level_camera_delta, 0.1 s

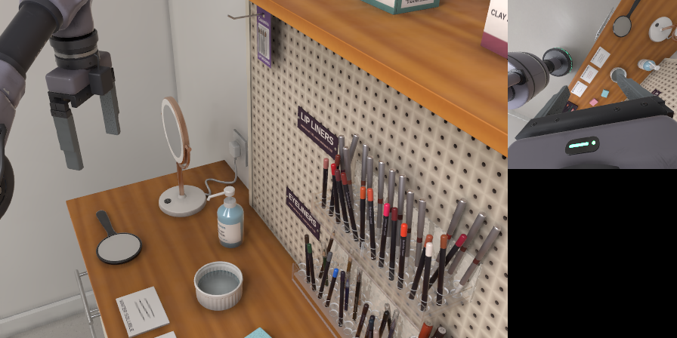R -270 458 776, -1 100 0, 30 0 95, 106. Camera 559, -1 55 84, 100 1 0

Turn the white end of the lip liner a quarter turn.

R535509489500484503460
